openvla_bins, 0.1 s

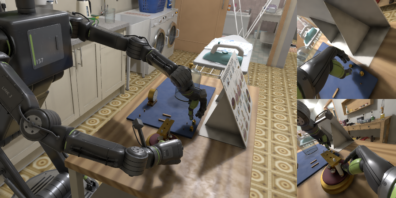R 76 162 860, 7 10 99, 99 -14 -5, 0, tips 15 37 124, 16 57 126, 6 44 75, -10 40 66, -21 39 59. L 200 72 1035, -7 88 47, -81 23 -54, 26, tips 14 -26 124, 23 -67 126, 7 -67 126, -10 -40 66, -21 -39 59. Base. Camera 596, 6 -88 -47

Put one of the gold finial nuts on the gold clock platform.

128 128 128 128 128 128 1 128 128 128 128 128 128 128 128 128 128 128 128 128 128 128 128 129 129 128 128 128 69 128 128 128 128 128 128 128 128 128 128 128 128 128 128 128 128 128 128
